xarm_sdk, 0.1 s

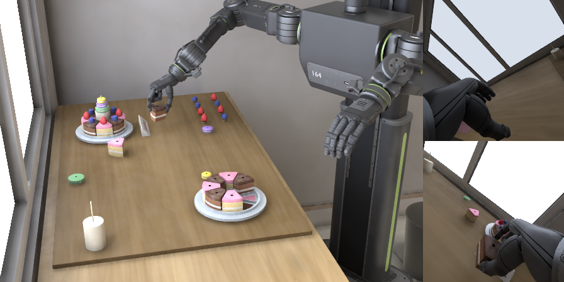R 414 -458 94, 27 8 -96, 91 -36 23, 27, tips 12 12 105, 12 66 105, 5 37 53, -8 35 47, -18 35 43. L 543 330 272, 37 2 -93, -93 -5 -37, 60, tips 13 -3 105, 17 -76 105, 4 -75 105, -10 -76 102, -23 -77 91. Base. Camera 1438 951 803, -60 -68 -43, -74 67 -1
right.set_servo_cartesian([414.2, -458.4, 94.2, 166.5, -9.6, 70.8])
right.set_gripper_position(281)
right.move_thumb(11.9, 12.4, 104.6)
right.move_index(12.4, 65.8, 105.1)
right.move_middle(5.5, 37.5, 53.1)
right.move_ring(-8.1, 35.1, 47.2)
right.move_little(-18.4, 35.4, 43.0)
left.set_servo_cartesian([543.4, 329.7, 271.5, -158.1, 0.0, -87.0])
left.set_gripper_position(631)
left.move_thumb(12.8, -3.0, 104.6)
left.move_index(17.5, -75.6, 105.3)
left.move_middle(3.7, -75.4, 105.4)
left.move_ring(-10.3, -76.1, 102.2)
left.move_little(-22.9, -77.2, 90.6)
base.move(0.0, 0.0, 0.0)

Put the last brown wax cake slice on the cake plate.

right.set_servo_cartesian([428.5, -401.2, 97.0, 166.3, -9.6, 83.3])
right.set_gripper_position(122)
right.move_thumb(12.9, 28.4, 102.2)
right.move_index(13.9, 50.8, 102.4)
right.move_middle(5.5, 37.0, 53.7)
right.move_ring(-8.2, 35.2, 47.0)
right.move_little(-18.1, 35.0, 42.9)
left.set_servo_cartesian([543.4, 329.9, 271.5, -158.1, -0.1, -87.0])
